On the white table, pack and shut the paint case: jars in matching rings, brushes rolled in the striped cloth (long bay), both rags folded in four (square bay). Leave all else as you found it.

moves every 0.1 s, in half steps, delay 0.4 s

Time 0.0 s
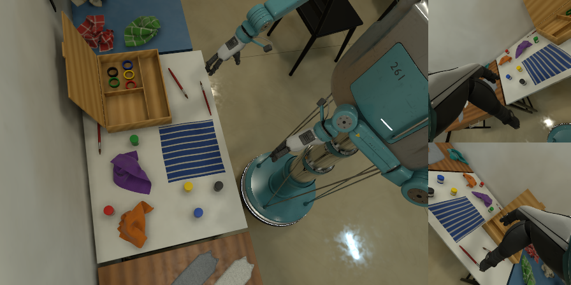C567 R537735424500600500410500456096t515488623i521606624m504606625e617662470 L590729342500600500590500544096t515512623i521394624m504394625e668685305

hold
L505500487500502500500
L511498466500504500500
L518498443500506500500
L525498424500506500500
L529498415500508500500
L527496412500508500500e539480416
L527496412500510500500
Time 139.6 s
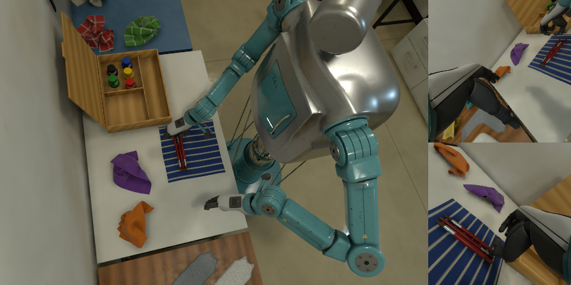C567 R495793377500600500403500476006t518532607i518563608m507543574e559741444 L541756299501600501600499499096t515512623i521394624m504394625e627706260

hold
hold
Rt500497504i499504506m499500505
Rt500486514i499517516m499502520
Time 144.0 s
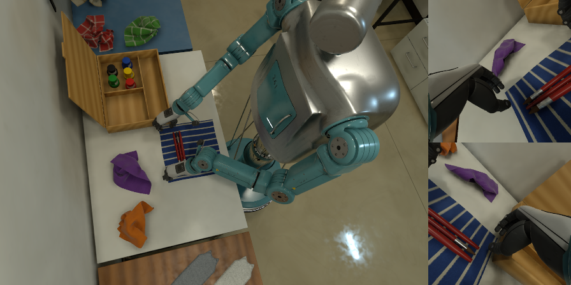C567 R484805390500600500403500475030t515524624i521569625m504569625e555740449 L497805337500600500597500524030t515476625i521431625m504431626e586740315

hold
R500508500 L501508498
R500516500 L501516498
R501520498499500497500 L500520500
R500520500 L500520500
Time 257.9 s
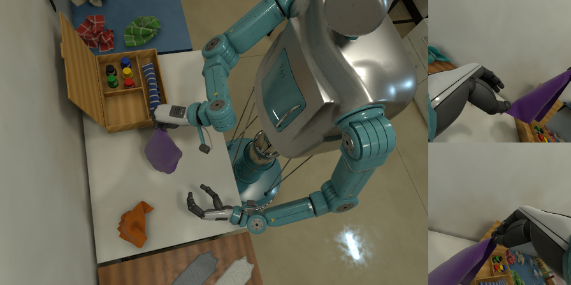C567 R483706348465593512409463518000t514541625i522550625m504547624e528694407 L516754309441509580580500560034t515478624i521429625m504429625e628726305

R502508501523488492500
R502506501523488492500e504496491
R501506503523488492500
R501508503523488492500
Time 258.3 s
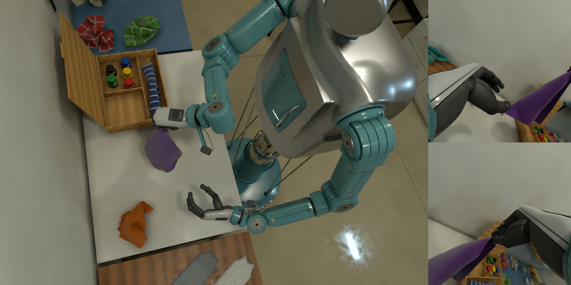C567 R484708349469592523406467505000t514541625i522550625m504547624e528693406 L516754309441509580580500560034t515478624i521429625m504429625e628726305

R502508501523488492500
R502506501523488490500
R502506501523488490500
R502506501523488492500
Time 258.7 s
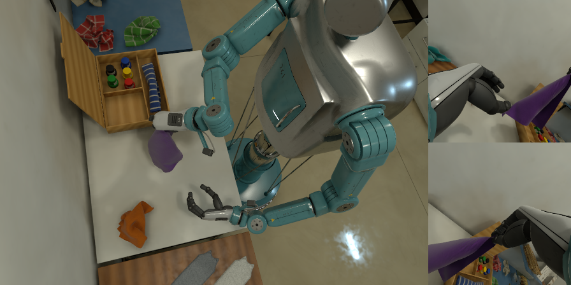C567 R484709350472588538404474490000t514541625i522549625m504547624e528692404 L516754309441509580580500560034t515478624i521429625m504429625e628726305

R502506501517490494500
R502504501512494496500
R502504501507498498500
R500502500
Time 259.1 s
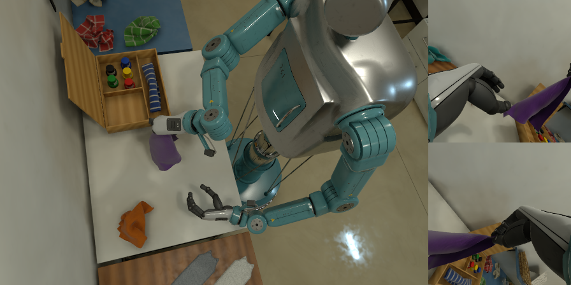C567 R485711350474583549404483478000t514542625i522549625m504547625e527690403 L516754309441509580580500560034t515478624i521429625m504429625e628726305

hold
hold
hold
hold
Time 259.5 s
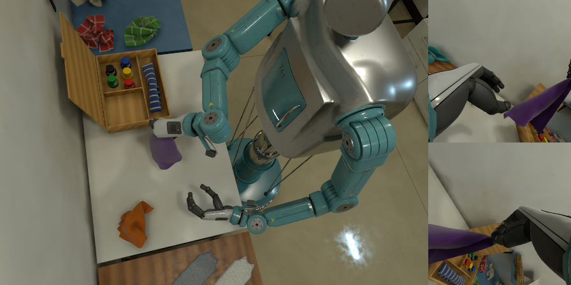C567 R485711350474581553404485476000t514542625i522549625m504547625e528689402 L516754309441509580580500560034t515478624i521429625m504429625e628726305

hold
hold
hold
hold
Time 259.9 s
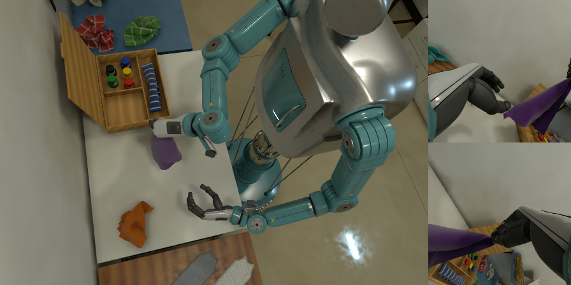C567 R485711350474581553404485476000t514542625i522549625m504547625e528689402 L516754309441509580580500560034t515478624i521429625m504429625e628726305

hold
hold
hold
hold
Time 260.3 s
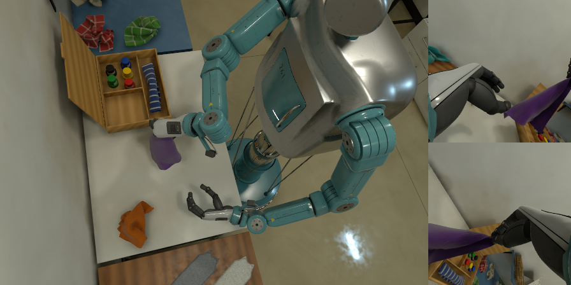C567 R485711350474581552404485476000t514542625i522549625m504547625e528689402 L516754309441509580580500560034t515478624i521429625m504429625e628726305

hold
hold
hold
hold
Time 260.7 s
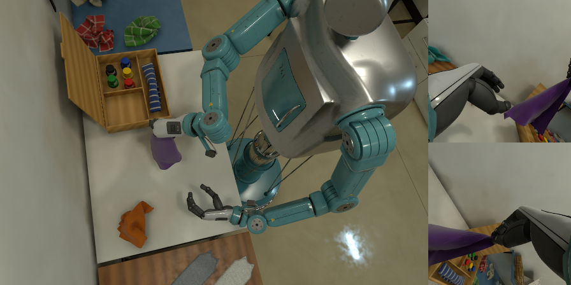C567 R485711350474581552404485476000t514542625i522549625m504547625e528689402 L516754309441509580580500560034t515478624i521429625m504429625e628726305

hold
hold
hold
hold
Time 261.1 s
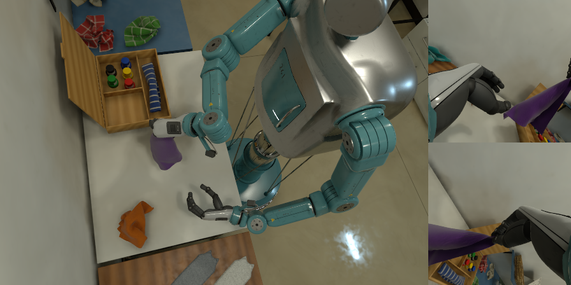C567 R485711350474581552404485476000t514542625i522549625m504547625e528689402 L516754309441509580580500560034t515478624i521429625m504429625e628726305

R500500500501498498500
R501500503501490498500 L498500499500502500500
R502498505500482496500e480500529
R503500508498474493500e468494544 L497502501499504502500
R503500510497468490500e465492551 L497504501
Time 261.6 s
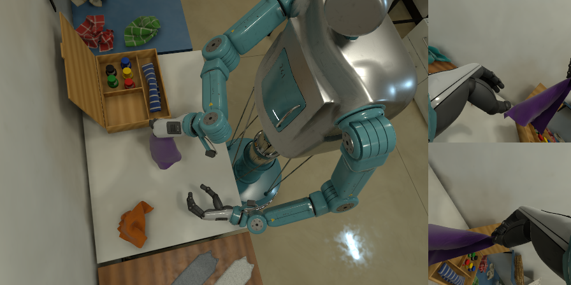C567 R485711350475581552404486475000t514542625i522549625m504547625e527689402 L516754309441509580580500560034t515478624i521429625m504429625e628726305

R503500510497464490500e468492556 L496504500502504501500
R505498508497464490500e470488555 L496502499503504499500
R505498508497464490500e475492553 L496502499500506500500
R505500510498464489500 L496504499
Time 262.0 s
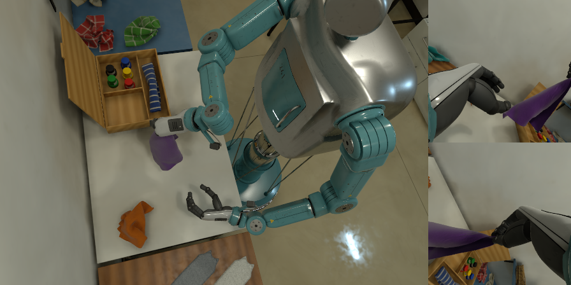C567 R485711352468583545411490456000t513542625i522549625m503548625e522689410 L516755309442509581582500558034t515478624i521429625m504429625e627726304

R503500510498464489500 L496504500500504500500
R503498510497466490500 L497504501500504500500
R503500510499466491500 L496502499500504500500
R503500510497464490500 L496502499500504500500
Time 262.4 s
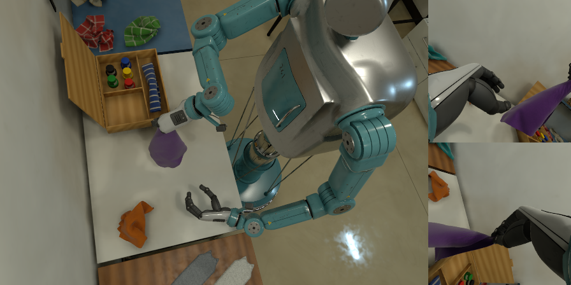C567 R486711353464586535425495434000t513541625i522548625m503548625e517688422 L515755309445508583583500555034t515478624i521429625m504429625e625726303

R503500508497464490500 L496502500502506501500
R503498510497464490500 L497504501
R503500510499464491500 L496504500500504500500
R501500509499464491500 L496504500500504500500
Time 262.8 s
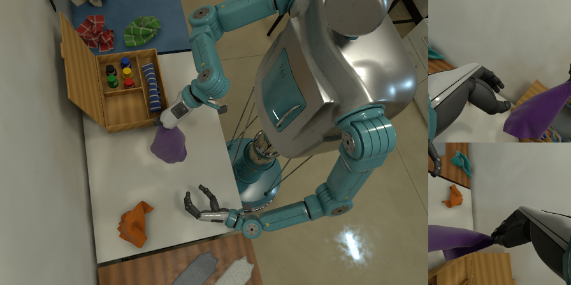C567 R487711355462589524444498417000t512541625i522548625m503548625e515689432 L515756309448508585585500552034t515478624i521429625m504429625e623726301

R502500507499464491500 L496502499500504500500
R502500507502464490500 L496502499500504500500
R503500508505464493500 L496504500500506500500
R502498505508466495500
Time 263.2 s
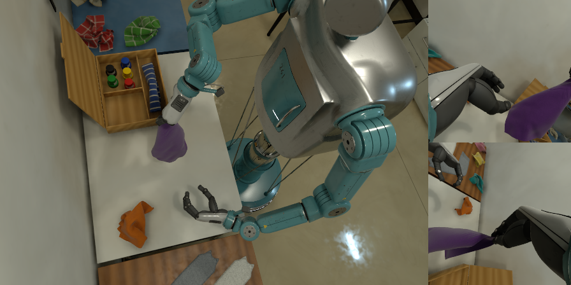C567 R487711356463592513468500405000t512541625i522548625m503548625e515688440 L514756309451507587587500549034t515478624i521429625m504429625e620726300

R502498505508466495500 L496502499502504501500
R502500505508464495500 L496504499502504501500
R504500506508464495500 L496504500500506500500
R502500505510464495500 L496504500
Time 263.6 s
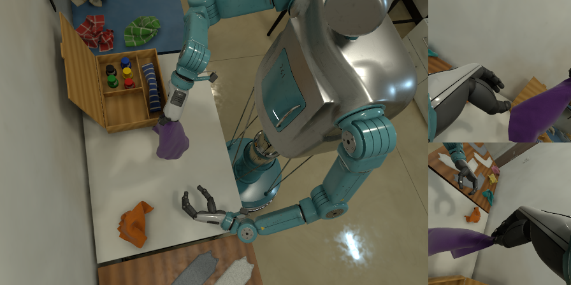C567 R488711357465593508493505400000t512541625i522547625m503548625e514686445 L513757310453507588588500547034t515478624i521429625m504429625e618726299

R502500505510464495500 L496502499500504500500
R505500504508464497500 L498502499500504500500
R505500504508464497500 L496502500500506500500
R502500505510464495500 L496504500
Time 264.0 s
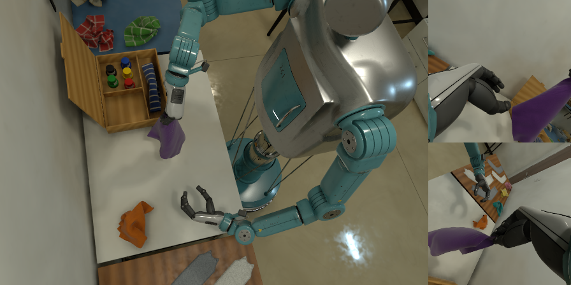C567 R489711358466594505519512403000t512541624i522547625m503549625e512683445 L512758310456506590590500544034t515478624i521429625m504429625e616726298

R502500505510464495500 L496504499502504501500
R503500503508464495500 L496502499502504501500
R503500503508464495500 L496502500500504500500
R503498503510464497500 L496504500500504500500
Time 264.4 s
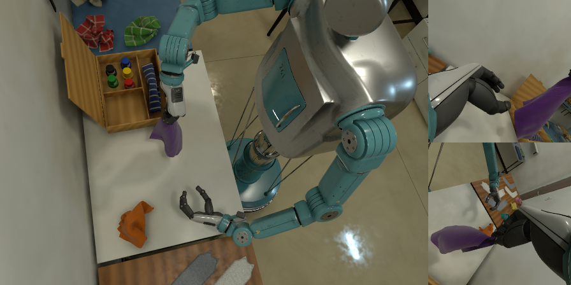C567 R489711359468595502544517412000t512541624i522547625m503549625e511680443 L512758310459506591591500541034t515478624i521429625m504429625e613726297

R504498501511464500500 L496504500500506500500
R503500503510466502500 L496504500502506501500
R503500503509466505500 L496504500500506500500
R505500504508464507500 L496504500500506500500
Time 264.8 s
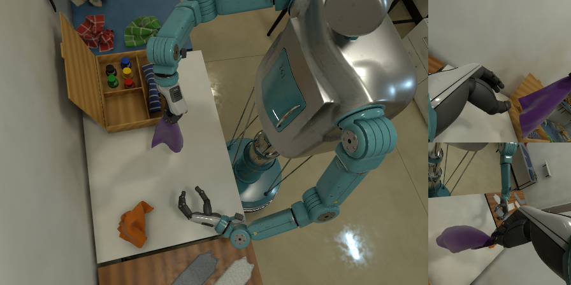C567 R490711360471596500566520428000t512541624i522547625m503549625e510678439 L511759309462505592593500538034t515478624i521429625m504429625e610725297

R506498502510464508500 L496504500500506500500
R506498502510466508500e496478483 L496504500502506501500
R506498500510466508500 L496504500502506501500
R504498501508464507500 L496504500500506500500
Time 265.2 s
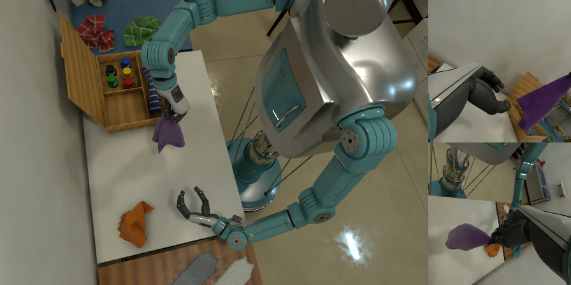C567 R491711360468595498580526445000t512541624i522547625m503549625e510675435 L510760310466505594594500534034t515478624i521429625m504429625e607725296

R504498501508464507500 L494504500500506500500
R506498502508464507500 L494504498500506500500
R506498502510466508500e499480487 L496504500
R504500501510466508500e497470490 L496504500500504500500
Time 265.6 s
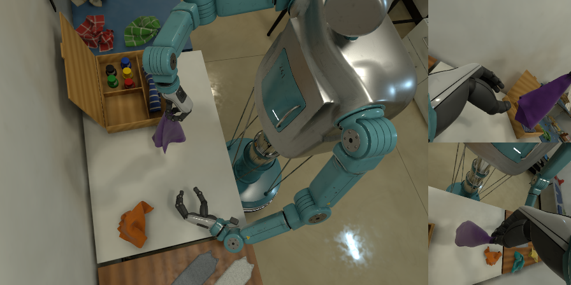C567 R492710360463593495590534472000t512541624i522547625m503549625e509671431 L509761310471504596596500529034t515478624i521429625m504429625e603724295

R503498503508472507500 L496502500500506500500
R502500501505480504500 L496502499
R502500501 L498502499500502500500
R500500500500496500500
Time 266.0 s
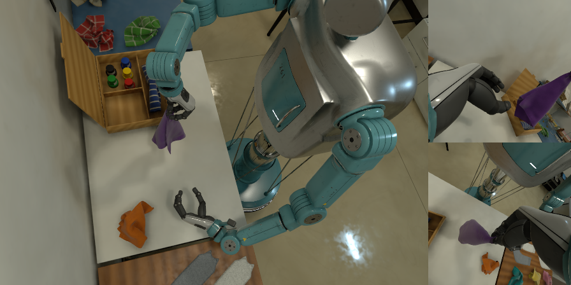C567 R493710361460591491591540495000t512541624i522547625m503549626e509667428 L509761310473504596596500527034t515478624i521429625m504429625e598723294

hold
R500500500
hold
hold
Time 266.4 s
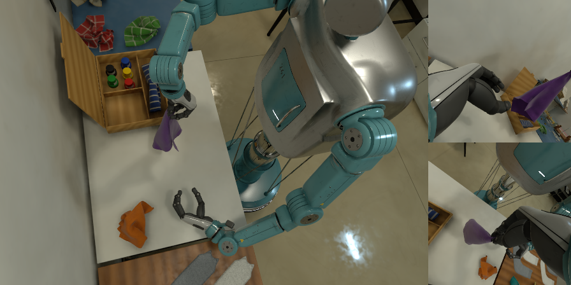C567 R493710361459590489591542504000t512541624i522547625m503549626e509666427 L508762310476504597597500524034t515478624i521429625m504429625e596722294

hold
hold
hold
hold
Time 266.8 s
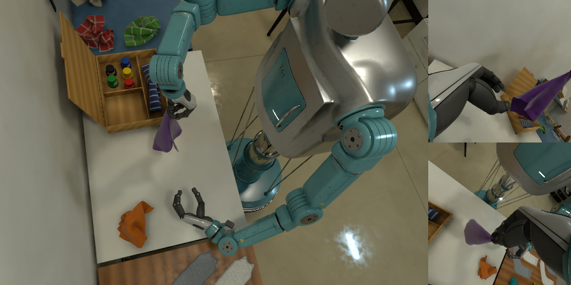C567 R493710361459591489591542504000t512541624i522547625m503549626e509666427 L508762310476504597597500524034t515478624i521429625m504429625e596722294

hold
hold
hold
hold
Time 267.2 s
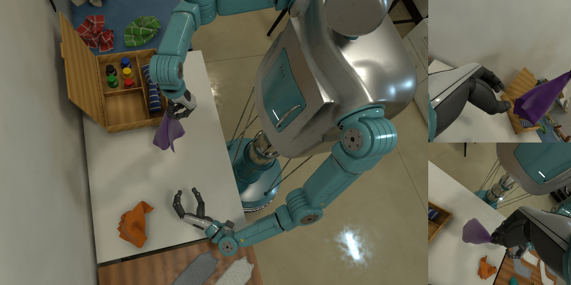C567 R493710361459591489591542504000t512541624i522547625m503549626e509666427 L508762310476504597597500525034t515478624i521429625m504429625e596722294

hold
hold
hold
hold
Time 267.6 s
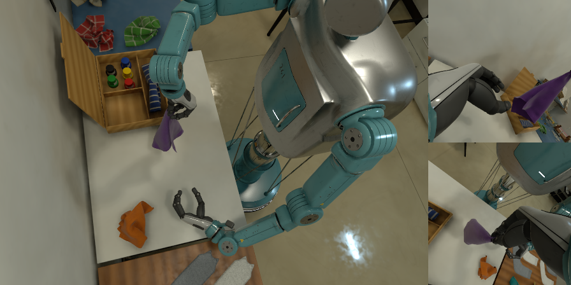C567 R493710361459591489591542504000t512541624i522547625m503549626e509666427 L508762310476504597597500525034t515478624i521429625m504429625e596722294

hold
hold
hold
hold
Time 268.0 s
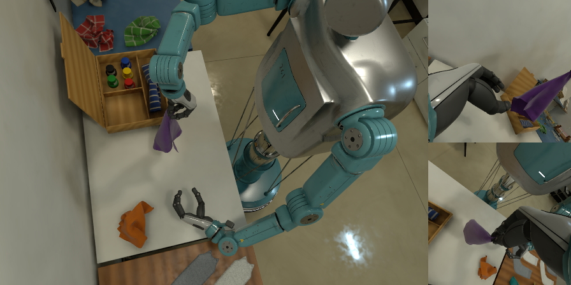C567 R493710361459591489591542504000t512541624i522547625m503549626e509666427 L508762310476504597597500525034t515478624i521429625m504429625e596722294

hold
hold
hold
hold
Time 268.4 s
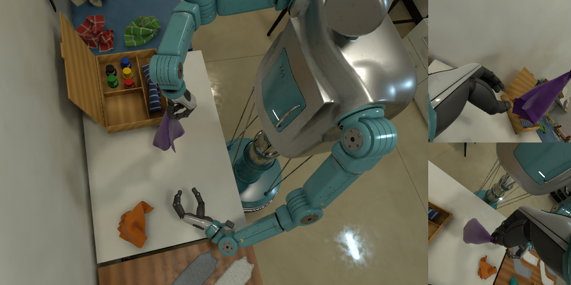C567 R493710361459591489591542504000t512541624i522547625m503549626e509666427 L508762310476504597597500525034t515478624i521429625m504429625e596722294

hold
hold
hold
hold
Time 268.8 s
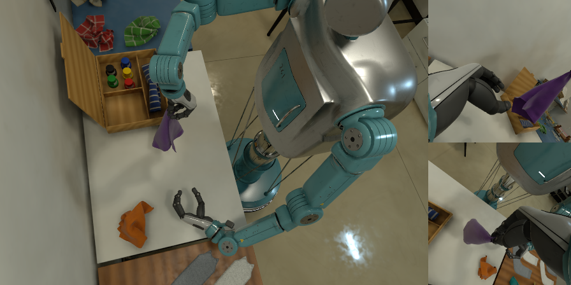C567 R493710361459591489591542504000t512541624i522547625m503549626e509666427 L508762310476504597597500525034t515478624i521429625m504429625e596722294

L498504516503496497500t500499500i500502500m500502500
L493508534506494496500i500501500m500501500
L490510554507492492500t501493499i500505499m500503499
L488512564510490491500t500496500i500503500m500503500
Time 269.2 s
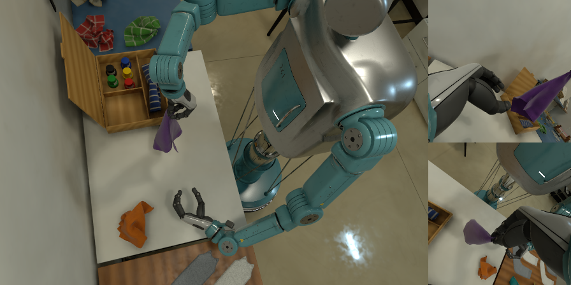C567 R493710361459591489591542504000t512541624i522547625m503549626e509666427 L508762310476504597597500525034t515478624i521429625m504429625e596722294

L488514566511488489500t501495499i500504499m500502499
L487514568511488489500t500501501i500500501m500501501
L487514568511488489500t500498500i500502500m500501500
L488514566511488489500t500492499i500505499m500503500e511510532
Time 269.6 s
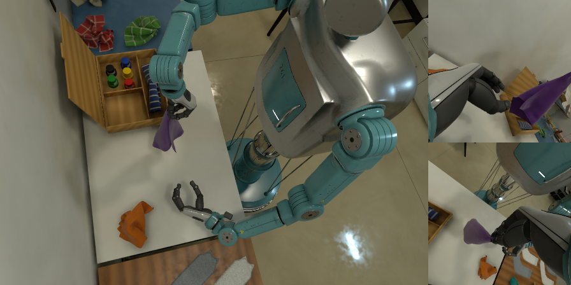C567 R493710361459591489591542504000t512541624i522547625m503549626e509666427 L506764319470500595595494530026t515474624i521433625m504431625e600725300

L490512554507490492500t500501500i500499500m500501500e507506520
L494510538507494494500e505504510
L497506520503496497500t500505501i500496501m500498500e502502505
Lm500499500
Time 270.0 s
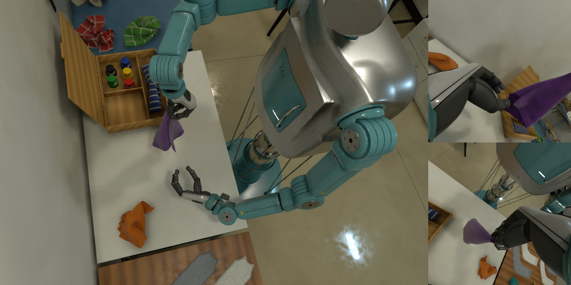C567 R493710361459591489591542504000t512541624i522547625m503549626e509666427 L503766333462495592591484537022t515471624i521435625m504433625e603728308

hold
hold
L492498516
L483498534e484498507
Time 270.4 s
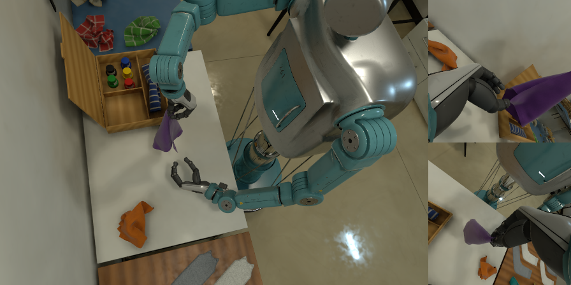C567 R493710361459591489591542504000t512541624i522547625m503549626e509666427 L502768339459494591590480540026t515474624i521433626m504433625e603729309

L478498545e480498507
L481500544e479498509
L482500542e481500516
L483500538501502498500e481500521
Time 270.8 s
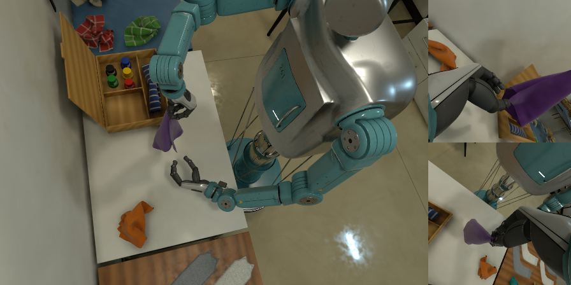C567 R493710361459591489591542504000t512541624i522547625m503549626e509666427 L500767342459494591590480540026t515474624i521433626m504433625e602729310

L488500525e488500515
hold
hold
L500498500
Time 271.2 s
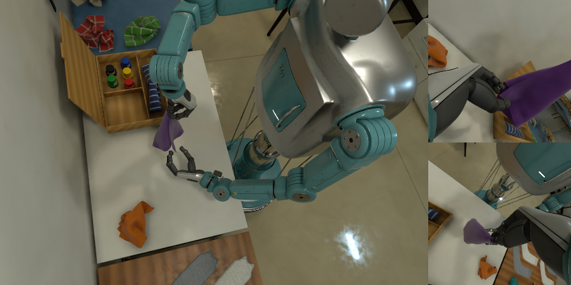C567 R493710361459591489591542504000t512541624i522547625m503549626e509666427 L496767351459494591590480539026t515474624i521433626m504433625e598729314

hold
hold
Lt500496500i500504500m500503500
Lt500495500i500506500m500505500
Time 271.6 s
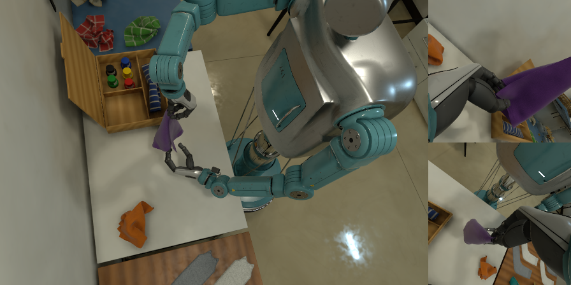C567 R493710361459591489591542504000t512541624i522547625m503549626e509666427 L496767352459494591590480539026t515474624i521433626m504433625e597729314

Lt500495500
Lt500496500i500506500m500505500
Lt500496500i500506500m500505500
Lt500496500i500506500m500505500
Lt500496500i500506500m500505500
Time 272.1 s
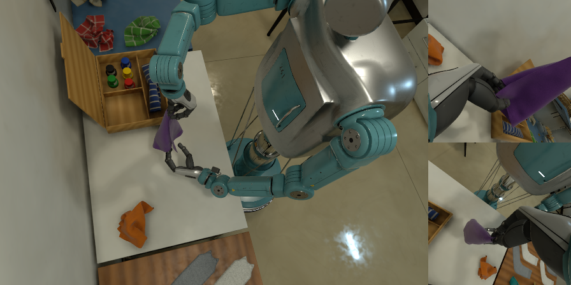C567 R493710361459591489591542504000t512541624i522547625m503549626e509666427 L496767352459494591590480539017t515470624i521437626m504437625e597729314

Lt500496500i500506500m500505500
Lt500496500i500506500m500505500
Lt500496500m500505500
Lt500495500i500505499m500505500
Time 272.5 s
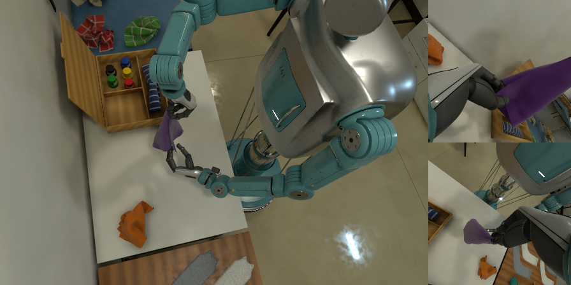C567 R493710361459591489591542504000t512541624i522547625m503549626e509666427 L496767352459494591590480539008t515466624i521443626m504442625e597729314

Lt499495500i500505498m500505500
Lt499493500m500505500
Lt500495499m500501500
Lt501486495i498508497m500504498
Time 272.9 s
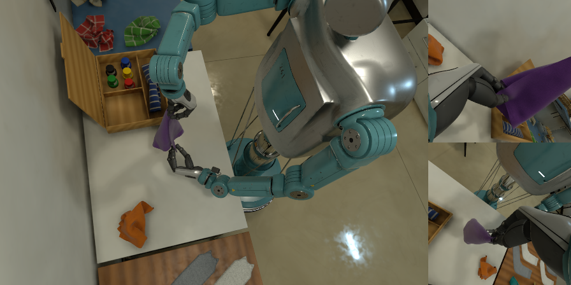C567 R493710361459591489591542504000t512541624i522547625m503549626e509666427 L496767352459494591590480539000t516462625i521448626m504448626e597729314

Lt503477491i498513494m500507496
Lt503473490i498515494m501508496
hold
hold
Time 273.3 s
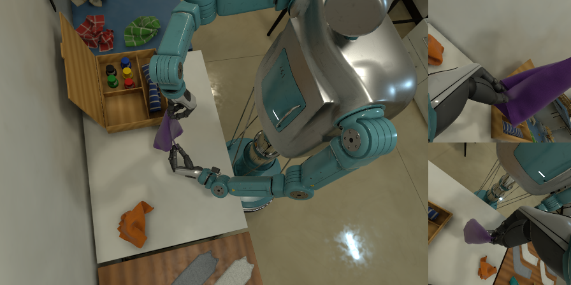C567 R493710361459591489591542504000t512541624i522547625m503549626e509666427 L496767352459494591590480539000t514463626i522451625m504451626e597729314

hold
hold
hold
hold
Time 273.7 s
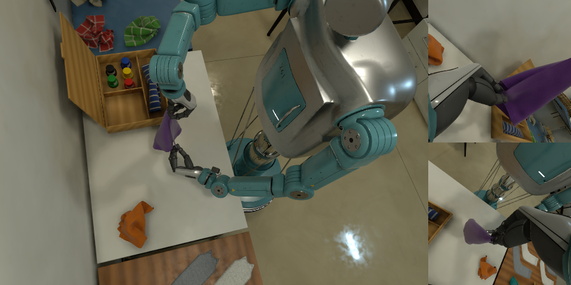C567 R493710361459591489591542504000t512541624i522547625m503549626e509666427 L496767352459494591590480539000t513461626i519450625m505452625e597729314

hold
hold
hold
hold
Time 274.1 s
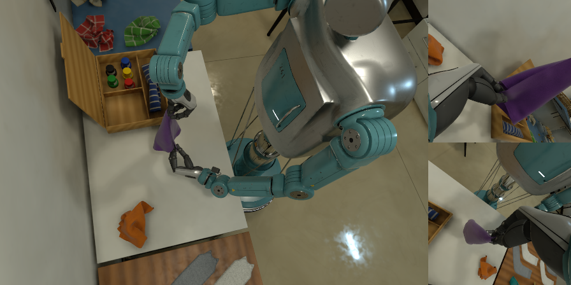C567 R493710361459591489591542504000t512541624i522547625m503549626e509666427 L496767352459494591590480539000t513461626i519450625m505452625e597729314

hold
hold
hold
hold
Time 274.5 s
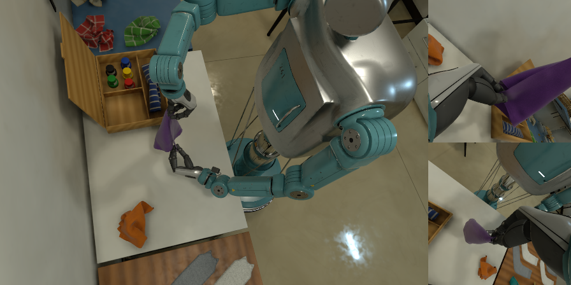C567 R493710361459591489591542504000t512541624i522547625m503549626e509666427 L496767352459494591590480539000t513461626i519450625m505452625e597729314

hold
hold
hold
hold
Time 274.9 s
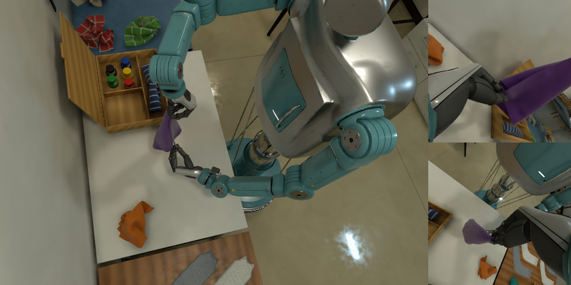C567 R493710361459591489591542504000t512541624i522547625m503549626e509666427 L496767352459494591590480539000t513461626i519450625m505452625e597729314

R507502505497500501500 L502496490493502502500
R513502511495498502500 L506490479487506501500
R517504517493498502500 L511484470480508501500
R519506522491498501500 L513480466476510501500
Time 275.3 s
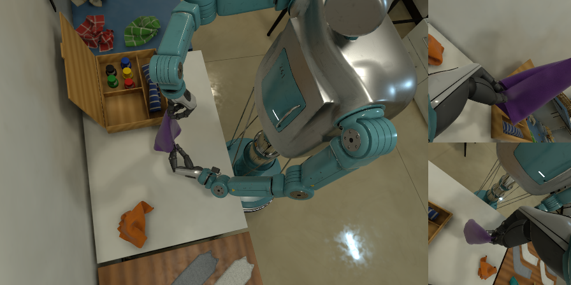C567 R493710361459590489591542504000t512541624i522547625m503549626e509666427 L496767352460494591590480539000t513461626i519450625m505452625e597729314

R521508523490498503500 L514478465473512503500
R522510521489496502500 L512476464473512503500
R520510521489496502500 L514474465473512503500
R521512519491498501500 L514474465475512503500
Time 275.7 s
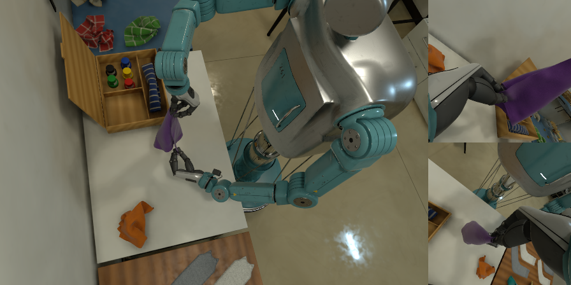C567 R497711364458589483590543503000t512541624i522547625m503549626e508669434 L498764346465508593592487536000t513461626i519450625m505452625e600727304

R523512519491498501500 L513472466476512501500
R523514518489498500500 L512472468474512501500e492448422
R521516517489498502500 L511470470473512503500e485440421
R520516514490498503500 L513470473473512503500e481434426
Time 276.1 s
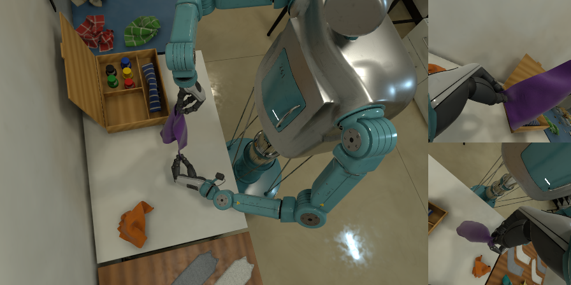C567 R500713368456587477589545501000t512541624i522547625m503549626e509672443 L501760339472523593595494530000t513461626i519450625m505452625e602721289

R520516514490498503500 L515468473474512501500e480430430
R523518513490496503500 L513468473476512501500e477424438
R521520512489496502500 L514468475476514501500
R522520510489498502500 L513466477473514503500
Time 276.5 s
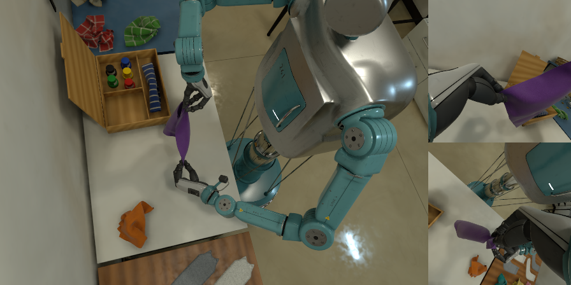C567 R505716371456584470589546499000t512541624i522547625m503549625e510676451 L504755333479541589597500523000t513461626i519450625m505452625e600709273

R522522510489498502500 L514464480473512503500
R522522509491498501500 L513464482473512503500
R521522506491498501500 L513464482474512501500
R520522503489496502500 L513464482474512501500
